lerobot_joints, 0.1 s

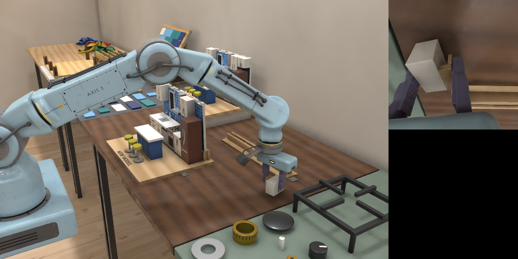R joints 16 62 -3 63 -14 65 -52, 692 -204 43, 0 0 -100, -25 97 0, 41. Torso joints 583. Base. Camera 88 -906 568, 44 82 -38, 88 -48 -2
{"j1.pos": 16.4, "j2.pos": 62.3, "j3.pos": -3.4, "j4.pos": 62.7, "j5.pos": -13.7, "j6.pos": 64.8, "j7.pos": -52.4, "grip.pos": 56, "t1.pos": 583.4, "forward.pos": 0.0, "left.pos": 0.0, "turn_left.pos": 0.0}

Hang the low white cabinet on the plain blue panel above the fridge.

{"j1.pos": 11.7, "j2.pos": 56.3, "j3.pos": -7.3, "j4.pos": 70.5, "j5.pos": -9.3, "j6.pos": 63.0, "j7.pos": -36.5, "grip.pos": 48, "t1.pos": 583.6, "forward.pos": 0.0, "left.pos": 0.1, "turn_left.pos": 0.0}
